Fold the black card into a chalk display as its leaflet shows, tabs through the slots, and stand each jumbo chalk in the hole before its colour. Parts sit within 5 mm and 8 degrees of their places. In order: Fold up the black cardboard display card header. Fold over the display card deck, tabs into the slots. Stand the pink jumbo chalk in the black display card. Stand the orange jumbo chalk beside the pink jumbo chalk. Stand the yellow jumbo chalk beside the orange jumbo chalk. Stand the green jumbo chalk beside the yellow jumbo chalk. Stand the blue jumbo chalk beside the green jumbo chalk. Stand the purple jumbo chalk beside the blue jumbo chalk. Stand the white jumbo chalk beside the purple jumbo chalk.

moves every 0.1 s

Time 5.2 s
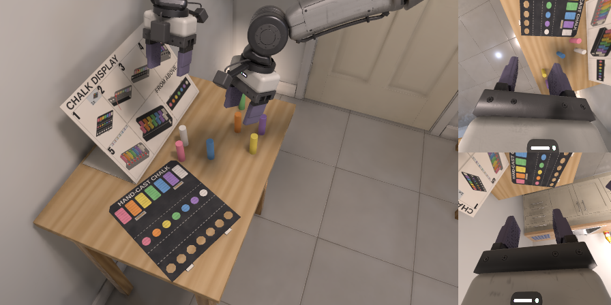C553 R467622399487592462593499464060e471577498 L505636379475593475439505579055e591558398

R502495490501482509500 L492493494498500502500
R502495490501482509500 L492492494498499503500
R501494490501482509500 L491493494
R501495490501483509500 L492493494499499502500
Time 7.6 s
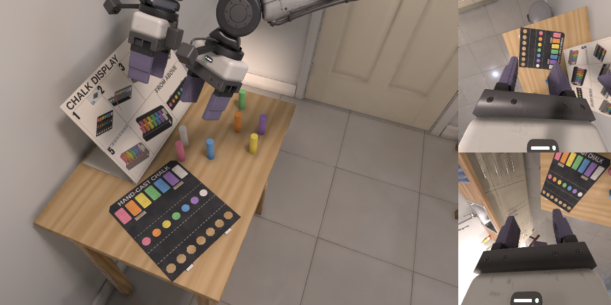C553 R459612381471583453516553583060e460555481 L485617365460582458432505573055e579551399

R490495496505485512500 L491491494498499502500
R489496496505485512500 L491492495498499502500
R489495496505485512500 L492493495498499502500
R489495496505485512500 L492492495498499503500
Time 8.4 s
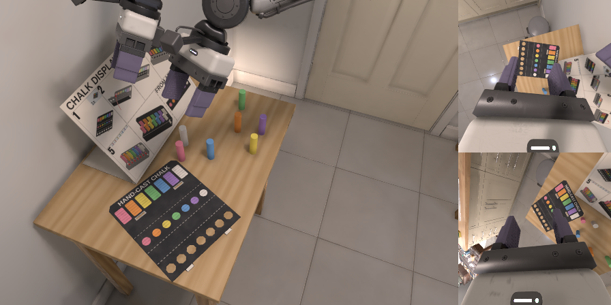C553 R449607378463579451463536586060e457546478 L478610360456576452430504571055e574549400

R485493498506486513500 L492491495498499503500
R485493497506486512500 L491492496498499503500
R484493498506486512500 L492492495498499502500
R483493498507486513500 L492492494498499502500
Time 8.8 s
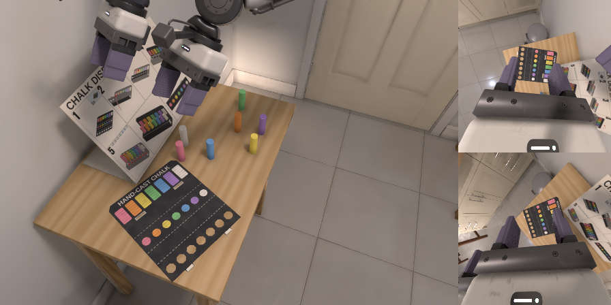C553 R443604377459576450441520578060e455542477 L475607358455574450429504570055e571548401

R484492498507486513500 L492491495498499502500
R485493498506488512500 L492493496498499502500
R490495499503492508500 L495495497
R497499500501497503500
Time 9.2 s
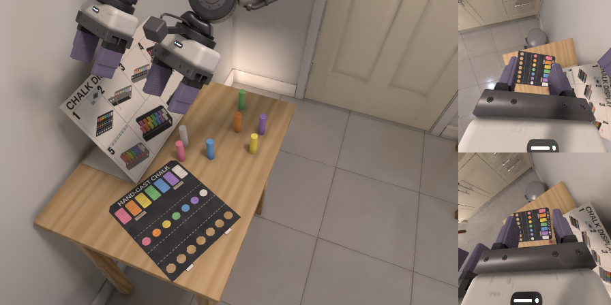C553 R437602376456574448428505569060e454539476 L472604357453571448428504569055e569546402

hold
R500500500
L500501500
R500501500 L500502500
R500505500e500504500 L500505500e501504499
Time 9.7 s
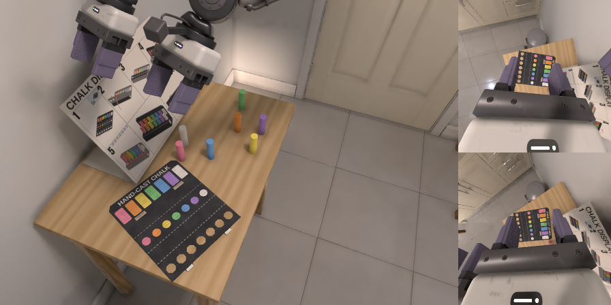C553 R438602376456574449428505569060e454539476 L472605357454571448428504569055e569546402

R500509500e500508500 L500508500e501508498
R500512500e499512500 L500512500e501512498
R500514500e500515500 L500514500e501515499
R500518500e500518500 L500518500e501518500
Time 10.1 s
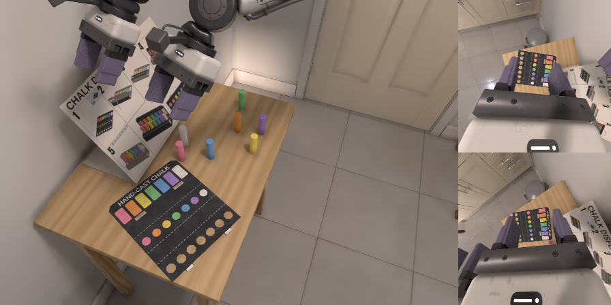C553 R437607376456574449428505569060e454543476 L472609357453571448428504569055e569551402

R501521500e500521500 L500521501e501521500
R500524500e501524500 L500524500e500524500
R500526500e502526500 L500527500e500525501
R500528500e502526499 L500528500e499525502
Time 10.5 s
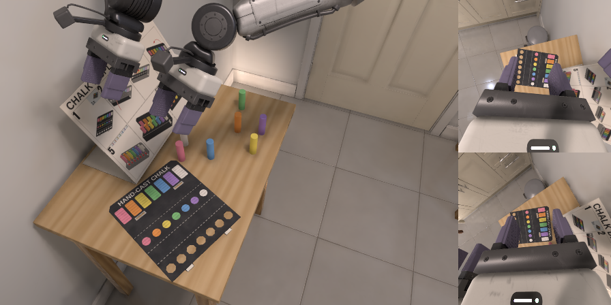C553 R438617376456574449428505569060e454553476 L472619357453571448428504569055e568561402

R500528500e502525499 L500528500e499525502
R500525500e501524500 L500524500e500524500
R500523500e500524500 L500523501e501524500
R500522500e500523500 L499522500e501523500
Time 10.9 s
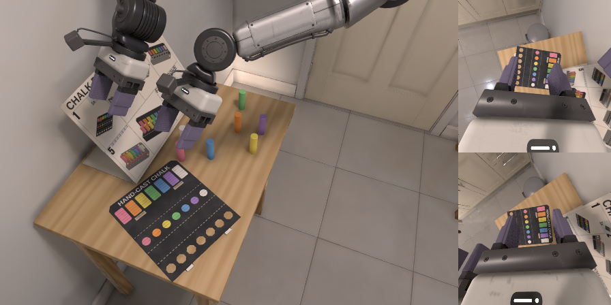C553 R438627376456574449428505569060e455563476 L472630357454571448428504569055e568571402

R500523501e500523500 L500523500e500523500
R500523500e500522500 L500523500e500522500
R500522500e500522500 L500522500e501522499
R500522500e500523500 L500522500e501523499
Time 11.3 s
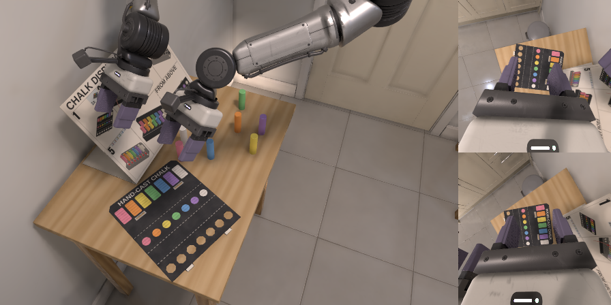C553 R438637376456574449428505569060e455573476 L472640357454571448428504569055e568580403

R500523500e500523500 L499522500e501523500
R500524500e501524500 L500524500e500524500
R500524500e501524500 L500525500e500524501
R500523500e500523500 L500523500e501523500
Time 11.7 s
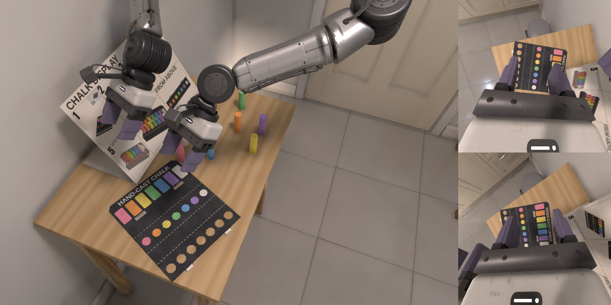C553 R438647376456574449428505569060e455583476 L472649357454571448428504569055e568590403

R500523500e500523500 L500523500e501523500
R500522500e500523500 L500522500e501522499
R500523500e500523500 L500523500e500523500
R500522500e500522500 L500522500e501522499
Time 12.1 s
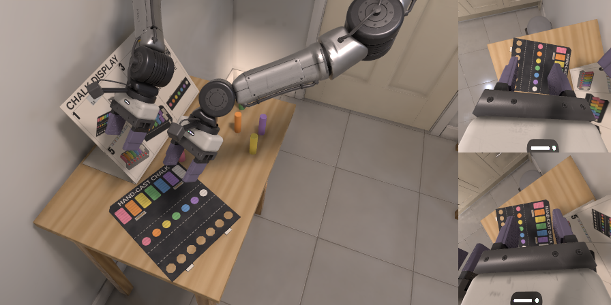C553 R438656376456574449428505569060e455592476 L472659357454571448428504569055e568599402

R500523500e500523500 L500523500e501523500
R500523500e500523500 L500523500e500523500
R500524500e501524500 L500524500e500524501
R500522500e500522500 L500523500e501523500
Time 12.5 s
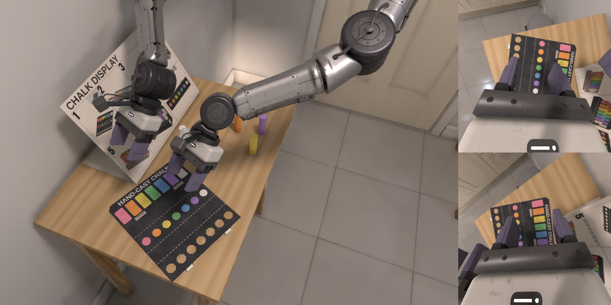C553 R438666376456574449428505569060e455602476 L472669357454571448428504569055e568609403

R500522500e500522500 L500522500e501522499
R500522500e500522500 L500522500e501522499
R500522500e500523500 L500522500e501522500
R500523500e501523500 L500523500e500523501
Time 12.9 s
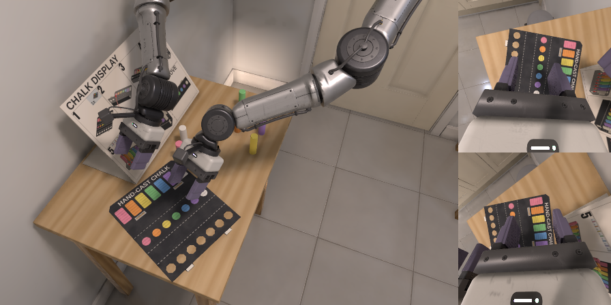C553 R438675376456574449428505569060e455611476 L472678357453571448428504569055e568618402

R500523500e500522500 L500522500e500522500
R500523500e500522500 L499522500e500522500
R500521500e499522500 L500522500e501523499
R500523500e500524500 L500524500e501524500
